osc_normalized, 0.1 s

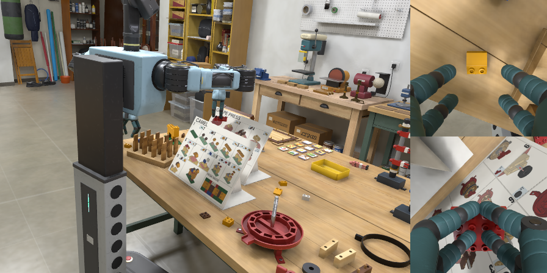R 502 -121 1051, 0 0 -100, 84 55 0, 0, tips 19 -6 130, 19 8 130, -19 11 132, -19 -10 132. L 332 351 861, -14 -5 -99, 32 -95 0, 45, tips 19 31 131, 19 -31 131, -19 -31 131, -19 31 131. Base. Camera -847 -1072 1501, 75 57 -33, 62 -78 7

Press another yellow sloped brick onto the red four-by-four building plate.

[0.000, 0.000, 0.000, 0.000, 0.000, 0.000, 1.00, 0.000, 0.000, 0.000, 0.000, 0.000, 0.000, 0.000, 0.000, 0.000, 0.000, 0.000, 0.000, 0.000, 0.000, 0.000, 0.000, 0.000, 0.000, 0.19, 0.000, 0.000, 0.000, 0.000, 0.000, 0.000, 0.000, 0.000, 0.000, 0.000, 0.000, 0.000, 0.000, 0.000, 0.000]
